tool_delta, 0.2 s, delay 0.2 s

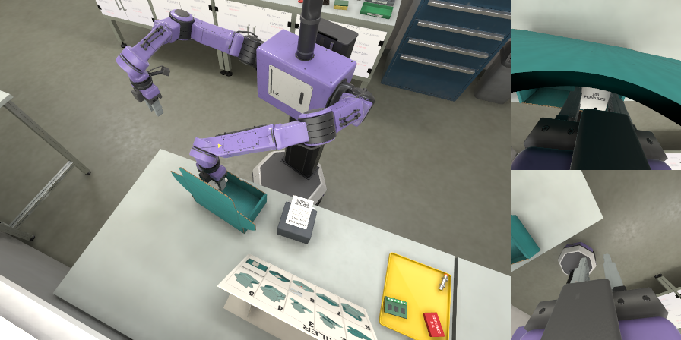R -397 713 701, -1 100 1, -75 -1 66, 30. L -166 843 450, 1 100 0, -81 1 58, 48. Base. Camera 958, -2 86 51, 100 2 0

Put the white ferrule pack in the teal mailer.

R500499500 L503509579499501498492 B500500500
